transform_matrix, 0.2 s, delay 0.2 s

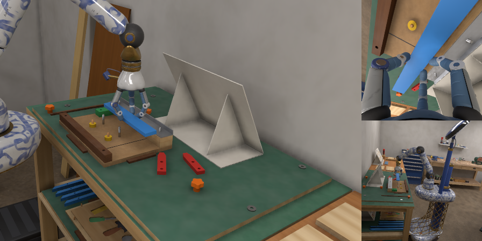R 454 -198 128, 0 -2 -100, 100 -2 0, 39, tips 0 -35 147, 18 16 143, -18 16 144. Base. Camera -131 -1149 593, 59 70 -39, 78 -62 8
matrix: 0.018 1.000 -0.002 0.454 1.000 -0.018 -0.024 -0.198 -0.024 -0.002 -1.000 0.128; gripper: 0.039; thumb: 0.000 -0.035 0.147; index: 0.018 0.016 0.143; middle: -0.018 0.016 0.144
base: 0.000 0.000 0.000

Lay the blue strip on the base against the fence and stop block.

matrix: 0.018 1.000 0.001 0.478 1.000 -0.018 -0.013 -0.113 -0.013 0.001 -1.000 0.112; gripper: 0.024; thumb: 0.000 -0.020 0.142; index: 0.014 0.008 0.141; middle: -0.014 0.007 0.141
